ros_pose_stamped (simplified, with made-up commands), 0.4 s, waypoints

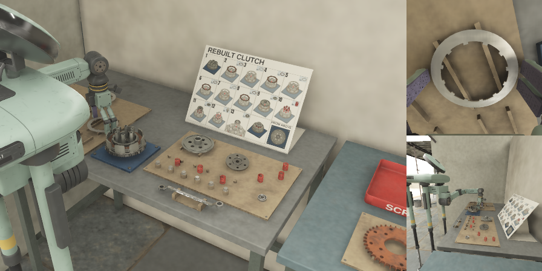R 609 280 9, 1 0 -100, -28 -96 0, 120. Base. Camera -301 -855 856, 68 50 -53, 61 -79 3
pose: {position: {x: 0.6088, y: 0.2798, z: 0.0087}, orientation: {x: -0.990, y: 0.140, z: -0.002, w: 0.001}}
gripper: {position: 0.1200}
base: {forward: 0.0000, left: 0.0000, turn_left: 0.000}

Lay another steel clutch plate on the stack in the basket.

pose: {position: {x: 0.6087, y: 0.2799, z: 0.0095}, orientation: {x: -0.990, y: 0.140, z: -0.003, w: 0.001}}
gripper: {position: 0.1077}
